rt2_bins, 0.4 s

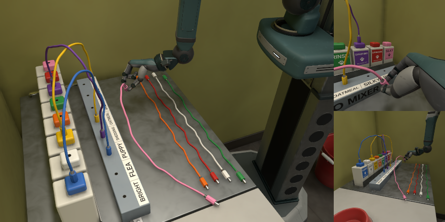R 631 -33 116, 59 35 -73, 72 -65 26, 3, tips 14 34 125, 16 58 125, 7 45 63. Base. Camera 636 862 726, -13 -76 -64, -99 16 1

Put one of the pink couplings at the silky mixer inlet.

0 169 144 130 183 113 110 255 128 128 128 128 128 128 128 128 128 128 128 128
